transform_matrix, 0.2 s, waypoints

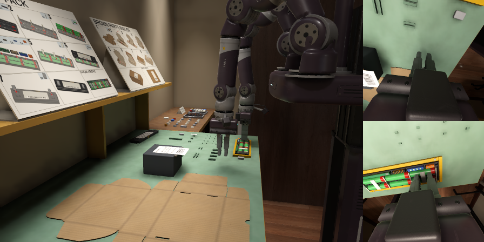R 233 -261 36, 1 0 -100, 0 -100 0, 21. L 305 53 57, 0 0 -100, -100 1 0, 13. Base. Camera 226 1053 384, 23 -95 -21, -97 -23 1
right matrix: 1.000 -0.001 0.008 0.233 -0.001 -1.000 -0.002 -0.261 0.008 0.002 -1.000 0.036; gripper: 0.021
left matrix: -0.008 -1.000 -0.004 0.305 -1.000 0.008 0.004 0.053 -0.004 0.004 -1.000 0.057; gripper: 0.013
base: 0.000 0.000 0.000

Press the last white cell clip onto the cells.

right matrix: 1.000 -0.001 0.008 0.259 -0.001 -1.000 -0.002 -0.269 0.008 0.002 -1.000 0.050; gripper: 0.039
left matrix: -0.007 -1.000 -0.003 0.305 -1.000 0.007 0.003 0.053 -0.003 0.003 -1.000 0.057
